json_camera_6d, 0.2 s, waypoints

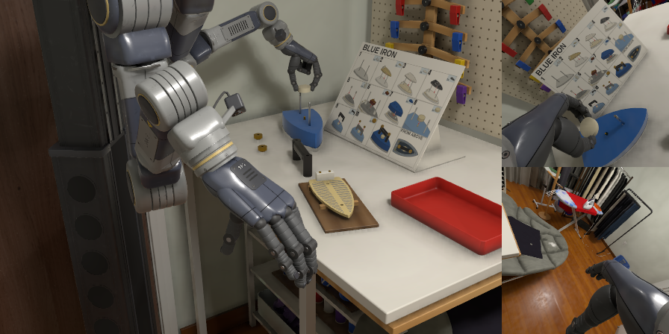R 20 116 727, 4 91 41, 87 16 -46, 96, tips 15 -12 123, 21 106 124, 4 106 125, -13 107 122, -28 104 102. L 156 -237 1659, 4 91 40, -99 10 -13, 29, tips 15 -24 124, 24 -68 126, 6 -68 125, -10 -41 57, -22 -41 51. Base. Camera 1441, -4 -91 -41
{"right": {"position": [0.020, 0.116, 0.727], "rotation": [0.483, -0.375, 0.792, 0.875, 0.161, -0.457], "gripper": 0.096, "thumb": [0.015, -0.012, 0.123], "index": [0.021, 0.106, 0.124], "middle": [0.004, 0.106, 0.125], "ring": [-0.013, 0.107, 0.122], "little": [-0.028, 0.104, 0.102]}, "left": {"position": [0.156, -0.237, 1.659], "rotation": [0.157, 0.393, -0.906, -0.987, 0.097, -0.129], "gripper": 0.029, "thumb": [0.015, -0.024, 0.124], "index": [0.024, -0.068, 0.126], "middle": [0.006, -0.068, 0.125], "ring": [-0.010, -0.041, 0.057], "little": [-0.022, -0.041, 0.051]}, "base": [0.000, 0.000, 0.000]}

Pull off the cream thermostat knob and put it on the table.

{"right": {"position": [0.020, 0.116, 0.727], "rotation": [0.477, -0.371, 0.797, 0.878, 0.159, -0.452], "gripper": 0.096, "thumb": [0.015, -0.012, 0.123], "index": [0.021, 0.106, 0.124], "middle": [0.004, 0.106, 0.125], "ring": [-0.013, 0.107, 0.122], "little": [-0.028, 0.104, 0.102]}, "left": {"position": [0.157, -0.248, 1.654], "rotation": [0.165, 0.392, -0.905, -0.985, 0.103, -0.136], "gripper": 0.014, "thumb": [0.017, -0.044, 0.119], "index": [0.022, -0.055, 0.123], "middle": [0.006, -0.059, 0.122], "ring": [-0.010, -0.043, 0.056], "little": [-0.021, -0.041, 0.051]}, "base": [0.000, 0.000, 0.000]}
